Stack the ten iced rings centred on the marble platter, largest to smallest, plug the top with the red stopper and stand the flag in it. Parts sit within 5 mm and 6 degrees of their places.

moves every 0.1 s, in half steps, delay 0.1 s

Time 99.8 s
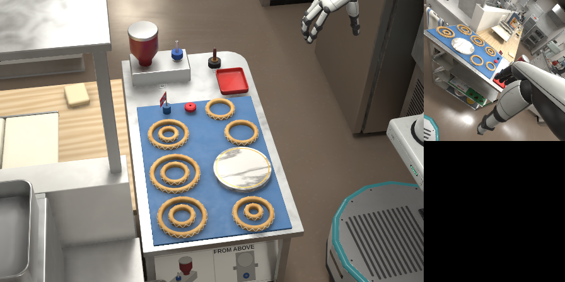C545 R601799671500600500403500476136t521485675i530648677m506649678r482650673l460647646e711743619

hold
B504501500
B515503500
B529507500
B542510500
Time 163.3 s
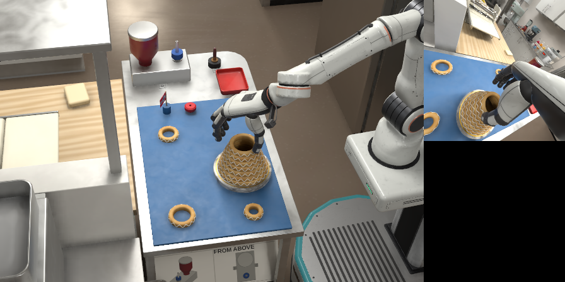C545 R519825571499600501411499545092t521511677i530624678m506624678r482624673l460626655e640742604

R430524427t500499500
R431526429
R432530431
R433532432
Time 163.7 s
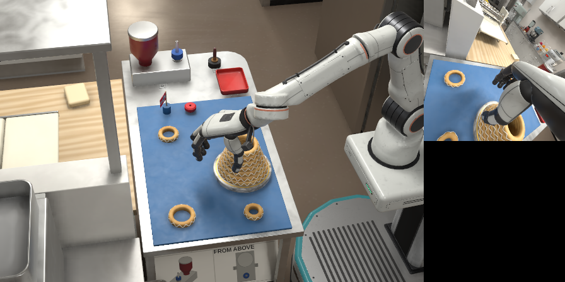C545 R502832553500600501411499545091t521511677i530623678m506623678r482624673l461626655e622749593

R433536432
R433540432
R438544436
R444546442
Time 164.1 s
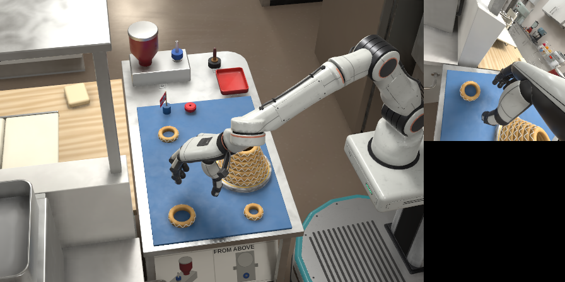C545 R488841538500600501411500545091t521511677i530623678m506623678r482624673l461626655e606761581

R459544461
R475540477
R490520490
R499504498
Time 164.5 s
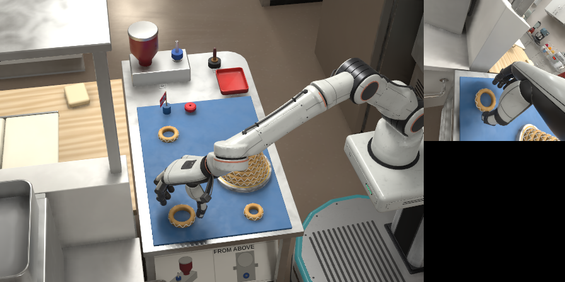C545 R481849531500600501411499545091t521511677i530623678m506623678r482624673l461626655e599770576

hold
hold
R501516502t500503500i500498500m500497500r500497500l500499500
R501532502t500505500i500496500m500495500r500495500l500496500
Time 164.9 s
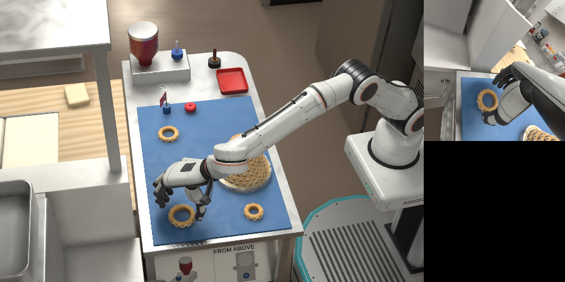C545 R481850531499600501411499545090t521511677i530623678m506623678r482623673l461626655e600770576

R502534503m500495500
R502520503t500505500i500496500m500495500r500495500l500496500
R502508503t500504500i500496500m500495500r500495500l500496500
R501502502t500504500i500496500m500495500r500495500l500496500
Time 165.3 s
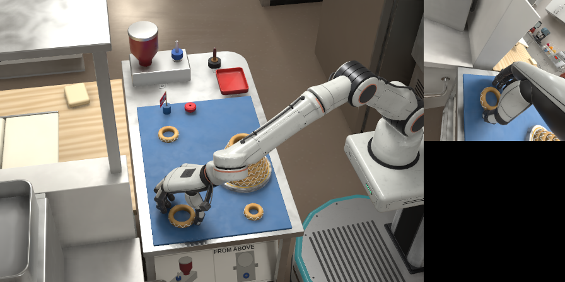C545 R481856531499600501411499545080t521516677i530618678m506617678r482617673l461621655e599770575

Rt500504500i500495500m500495500r500495500l500497500
Rt500504500i500495500m500495500r500495500l500497500
Rt500504500i500495500m500495500r500495500l500497500
Rt501500500i500495500m500499500r500495500l500497500
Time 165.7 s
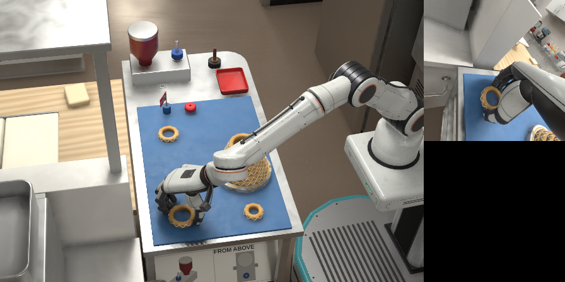C545 R481856531499600501411499545073t521518677i530612678m506611678r482611673l461616655e599771575

Ri500494500m500501500r500494500l500497500
Ri500499500r500494500l500497500
Rt501508499i500497499m500497499r500498500l500493500
Rt501516499i500494499m500495499
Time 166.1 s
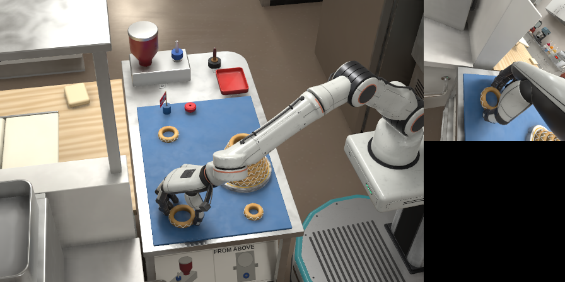C545 R481856531499600501411499545072t521517677i530609678m506611678r482604673l461612655e599771575

Rt501522498i500490499m500493499
Rt501520498m500495499
Rt501521498i499489499m500493499r500498500l500498500
Ri499488498m500492498r500497500
Rl500498500
Rm500492499
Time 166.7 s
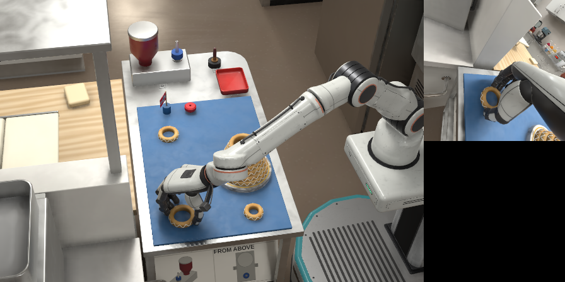C545 R481856531499600500411499545066t521520677i530608678m505608678r482602673l461605655e599771575

R502496503
R502480503
R504458507
R513430515
R528416528
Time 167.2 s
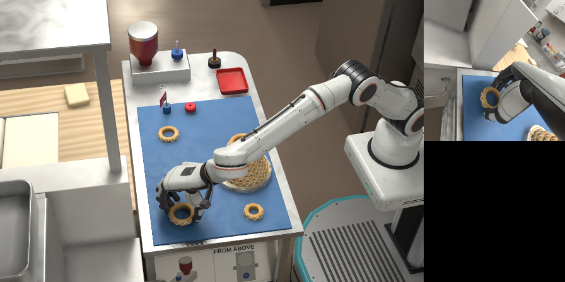C545 R482850532499600501411499545066t521521677i529608678m505608678r482602673l461605655e601767577

R543416542
R554422554
R562432564
R567442568
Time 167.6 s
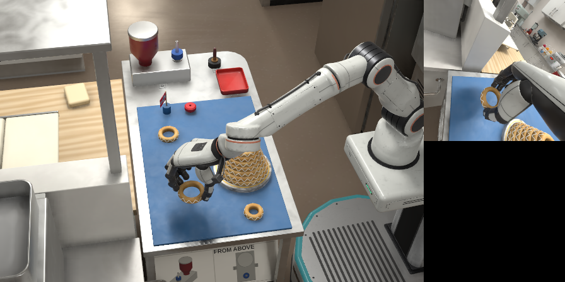C545 R493831543498600500411498545066t521521677i529608678m505608678r482602673l461605655e614754587

R570452570
R571458572
R575466574
R576472576
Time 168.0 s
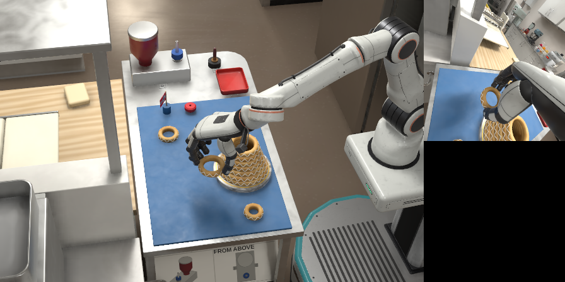C545 R508823558497600500411498545066t521521677i529608678m505608678r482602673l461605655e631745598

R579480577
R574488573
R562506564
R545520546
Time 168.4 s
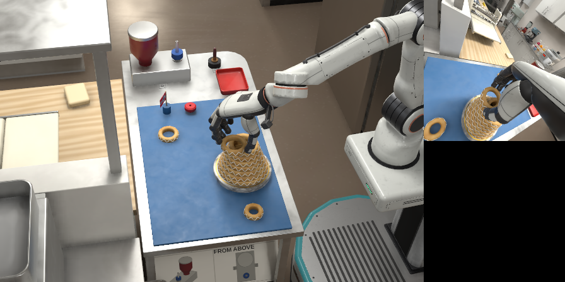C545 R522820572497600500410498545066t521521677i529608678m505608678r482602673l461605655e648741609

R524526525
R510524510
R504514502
hold
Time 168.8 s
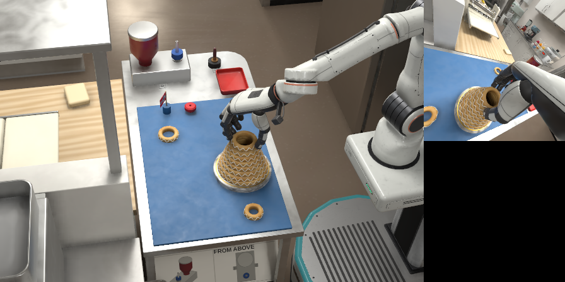C545 R527825577498600500411498545066t521521677i529608678m505608678r482602673l461605655e651740610

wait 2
Rt500510499i500494499m500496499
Rt500501500i500499500m500499500
Rt500499500i500501500m500501500r500501500l500501500
Rt500499500i500502500m500502500r500502500l500502500
Rt500499500i500502500m500502500r500503500l500503500
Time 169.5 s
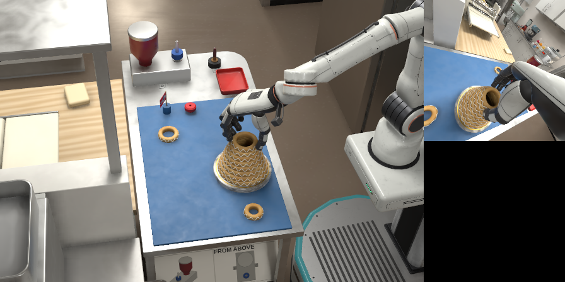C545 R527825577499600501411499545071t521518677i530610678m505611678r482604673l461607655e651740610

Rt500498500i500503500m500503500r500504500l500504500
Rt500493500i500508500m500509500r500512500l501510500
Rt501490500i500511500m500511500r500516500l501514500
Rt501494500i500508500r500515500
Rt500499500
